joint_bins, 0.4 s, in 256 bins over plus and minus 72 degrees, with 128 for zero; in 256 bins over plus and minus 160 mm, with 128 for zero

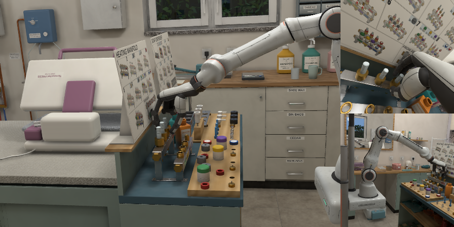R joints 8 9 107 -13 16 13, 731 -82 1009, 24 2 -97, 93 -28 23, 35, tips 21 38 177, 34 94 178, 9 94 178, -14 57 93, -31 56 84. Torso joints 441. Base. Camera 450 1349 1435, 17 -95 -25, -98 -17 -5

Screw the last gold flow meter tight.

128 128 129 130 126 127 62 128 130 128 128 126 128 128 126 127 128 128 128 128 128 128 128 128 128 128
